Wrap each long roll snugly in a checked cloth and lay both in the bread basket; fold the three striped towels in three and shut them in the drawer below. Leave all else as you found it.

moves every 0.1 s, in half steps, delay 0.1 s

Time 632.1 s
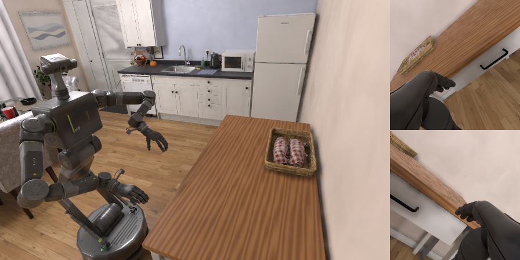C528 R415703449553582478575442469096t515488623i521606624m504606625r487607621l472604602e321649412 L429678528515599494409516538096t515512623i521398626m504394626r487394622l472396602e406626619

R476468510505500511500 L497496499498500496500
R476466510504500509500 L498496501498500496500
R476464510504500509500 L498496501498500496500
R479464511504500509500 L496496502498500496500
R479464511504500509500 L498496501498500496500
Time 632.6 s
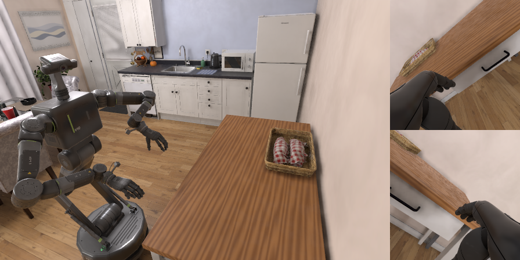C528 R409695452546587481580450467096t515488623i521606624m504606625r487607621l472604602e319644409 L428677528517598493409519537096t515512623i521398626m504394626r487394622l472396602e406627619

R479464511504500509500e502476488 L498496501498500496500
R480462509504500509500 L498498501498500496500
R481462510505498511500 L498498501498500496500
R482464508504500509500 L498498501498500496500
R484466509503500507500 L498496501498500496500
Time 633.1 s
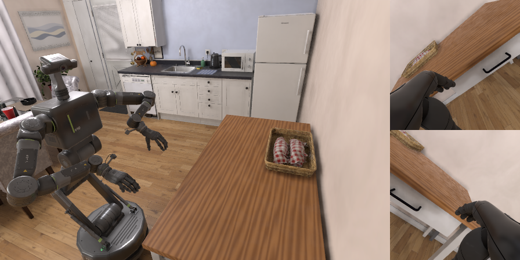C528 R403687455539591484584458466096t515488623i521606624m504606625r487607621l472604602e319639406 L428677528520597491410522537096t515512623i521398626m504394626r487394622l472396602e405627620

R487474505502500506500
R489480505502500506500 L498498501499500498500
R494488502
hold
hold
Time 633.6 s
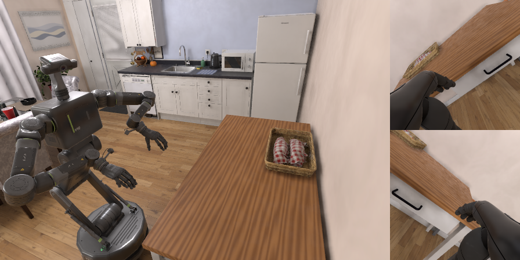C528 R401682456535593486586462465096t515488623i521606624m504606625r487607621l472604602e319637405 L428677528522597491410524537096t515512623i521398626m504394626r487394622l472396602e405628620

R498498501
hold
hold
hold
hold
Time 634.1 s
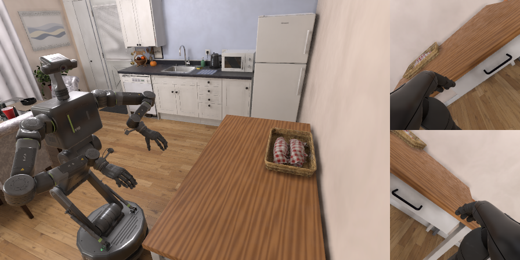C528 R401682456535593486586462465096t515488623i521606624m504606625r487607621l472604602e319637405 L428677528522597491410524537096t515512623i521398626m504394626r487394622l472396602e405628620

hold
hold
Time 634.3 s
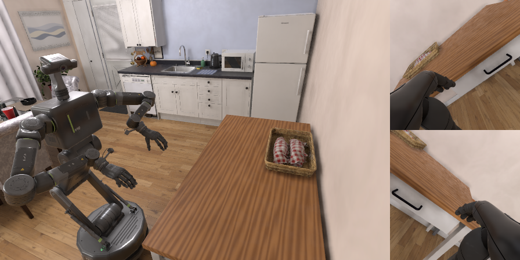C528 R401682456535593486586462465096t515488623i521606624m504606625r487607621l472604602e319637405 L428677528522597491410524537096t515512623i521398626m504394626r487394622l472396602e405628620

hold
hold
hold
hold
hold
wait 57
done
